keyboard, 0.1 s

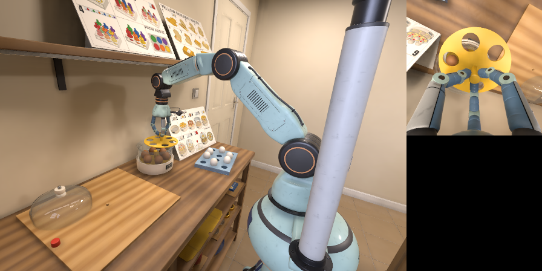R -185 321 882, -1 100 0, -63 0 -78, 16, tips 0 -15 146, 14 8 146, -14 8 146. Base. Camera 540, 3 34 94, 100 -8 0

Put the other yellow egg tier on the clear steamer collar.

> a13 f6 w10 x15
